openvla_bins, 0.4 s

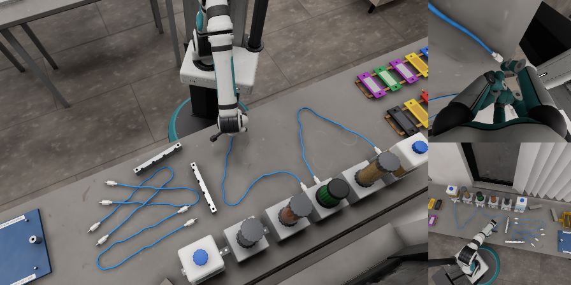R 93 -80 1188, 16 -5 98, 27 -96 -10, 21, tips 0 24 108, 16 -5 146, -16 -18 81, 4 -7 126, -15 -5 146. Base. Camera 1097, 0 -43 -90

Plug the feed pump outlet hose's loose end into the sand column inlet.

128 137 148 127 127 130 48 128 128 128 128 128 128 128 128 128 128 128 128 128 128 128 128 128 128
